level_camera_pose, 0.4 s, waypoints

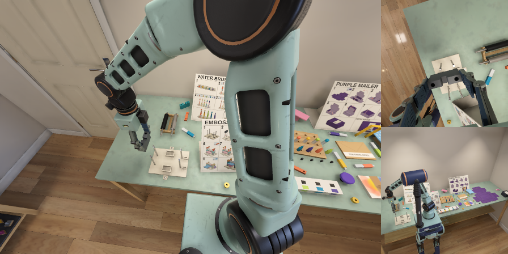R -197 508 320, 1 100 0, 13 0 99, 75. Base. Head 6 53. Camera 756, 0 80 60, 100 0 0
R451627330501600500513500599075 B500500500 E500500

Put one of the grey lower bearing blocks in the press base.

R450642330499600500512500599067
